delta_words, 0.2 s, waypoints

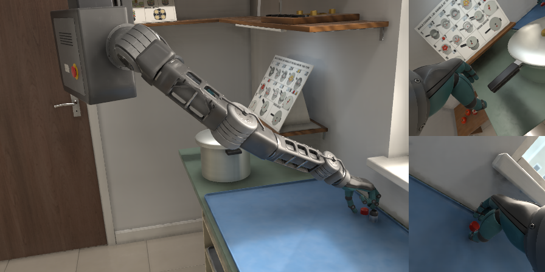R 484 660 1200, 22 98 3, 97 -22 11, 40, tips 15 20 125, 24 75 125, 6 75 125, -10 41 66. L -36 442 1867, 1 100 1, -100 1 -4, 60, tips 15 -9 124, 21 -84 125, 4 -84 125, -12 -85 122. Base. Camera 687, -2 31 95, 100 6 0

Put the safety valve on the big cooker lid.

R right 4 down 6 near 2 tipnear 1 tipleft 8 close 9t500509498i499495500m500496500r500500498 L right 1 near 1 tipaway 0 close 1t500500500i500499500m500500500r500500499 B500500500
